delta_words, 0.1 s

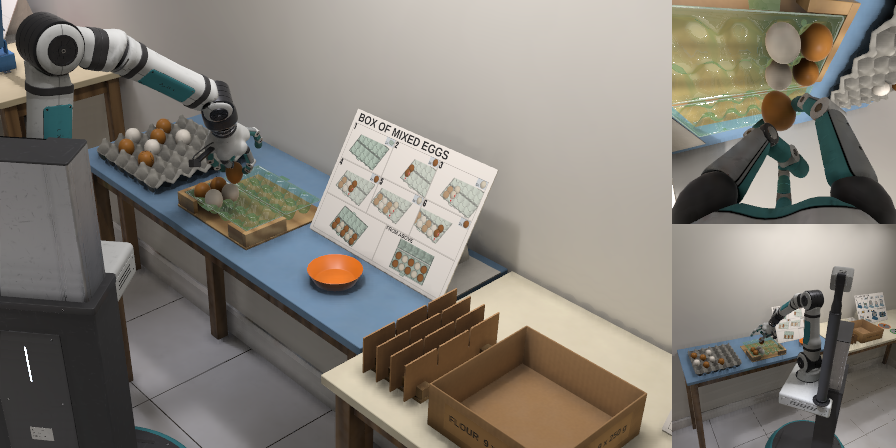R -240 1012 2061, 7 85 52, 14 -52 84, 104, tips 0 28 100, 27 -8 151, 45 61 146, -45 61 146, -25 -9 151. Base. Camera 1137, 0 50 87, 100 0 0

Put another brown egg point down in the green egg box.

R right 13 down 31 near 21 tipnear 1 ccw 3 tipright 1 close 1t500500500i494501498m500501500r500501500l507501498 B500500500
